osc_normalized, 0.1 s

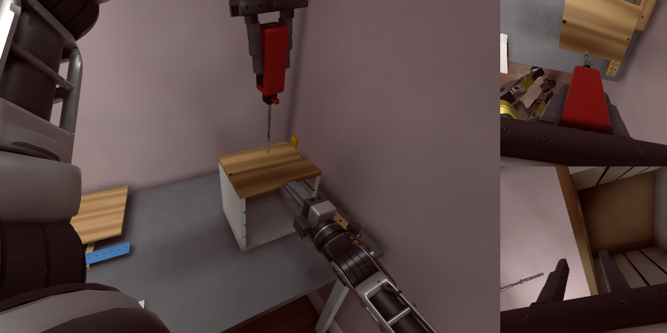R 488 225 993, 47 88 0, 0 0 -100, 45. L 450 283 1293, 9 -7 -99, 88 -46 11, 42. Base. Head 39 35. Camera 109 55 1361, 64 51 -58, 63 -78 0

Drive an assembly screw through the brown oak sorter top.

[0.000, 0.000, 0.000, 0.000, 0.000, 0.000, 0.19, -0.012, 0.053, -0.002, -0.021, 0.005, 0.110, 0.42, 0.000, 0.000, 0.000, 0.000, 0.000]
